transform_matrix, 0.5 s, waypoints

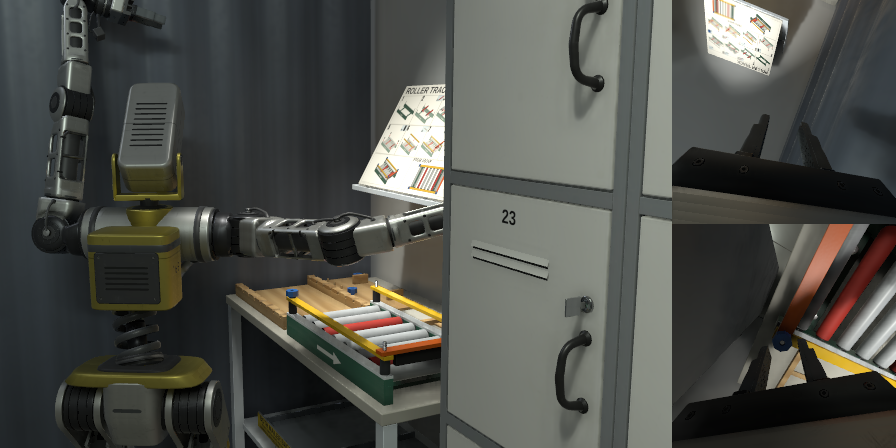R -148 -729 144, 0 0 -100, 36 93 0, 38. L 312 44 757, 40 -87 -28, 88 45 -13, 41. Camera -1574 -544 551, 98 8 -16, 7 -100 -1
right matrix: -0.932 0.363 0.000 -0.148 0.363 0.932 0.001 -0.729 0.000 0.001 -1.000 0.144; gripper: 0.038
left matrix: -0.241 0.883 0.404 0.312 0.198 0.452 -0.870 0.044 -0.950 -0.129 -0.284 0.757; gripper: 0.041

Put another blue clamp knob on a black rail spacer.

right matrix: -0.949 -0.315 -0.001 -0.072 -0.314 0.949 -0.004 -0.673 0.002 -0.003 -1.000 0.184
